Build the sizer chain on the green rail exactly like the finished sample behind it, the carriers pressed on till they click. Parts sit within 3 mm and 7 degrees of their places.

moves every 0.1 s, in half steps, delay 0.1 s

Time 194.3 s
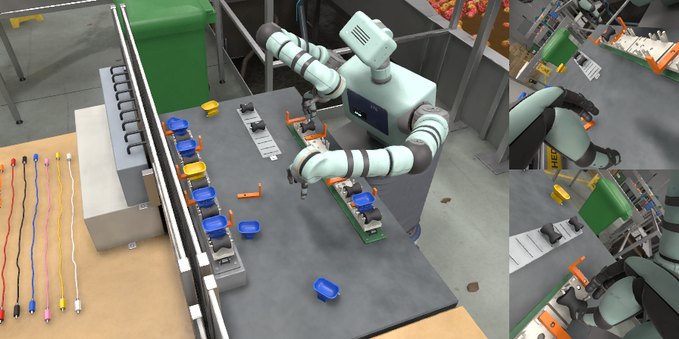C543 R544728567502600501461500592023t513521605i518557605m503557605e512671599 L528728477501600500531500405053t513494604i518428605m503428605e603693469

hold
hold
hold
hold
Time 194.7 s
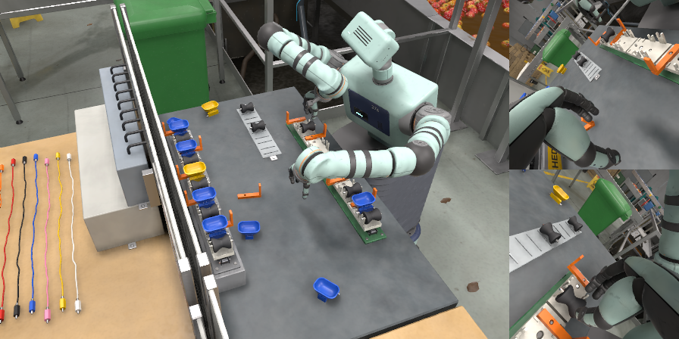C543 R545728566501600501461500592023t513521605i518557605m503557605e512671600 L529727476500600500531500405053t513494604i518428605m503428605e603693469

hold
hold
hold
hold
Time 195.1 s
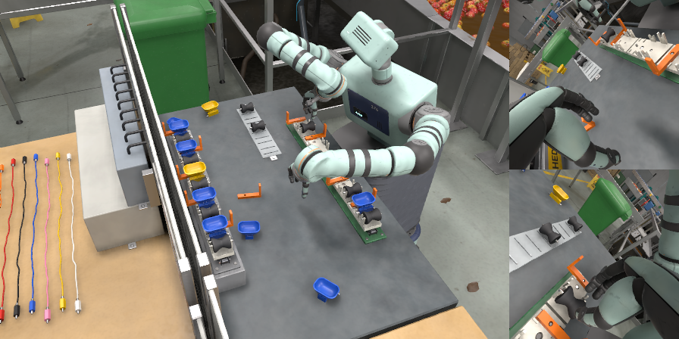C543 R545728566501600501461500592023t513521605i518557605m503557605e512671600 L529727476500600500531500405053t513494604i518428605m503428605e604693469

R494500494500516500500t500499500i500502500m500501500
R485504484500532500500
R477506475500544500500m500501500
R474506467499554502500
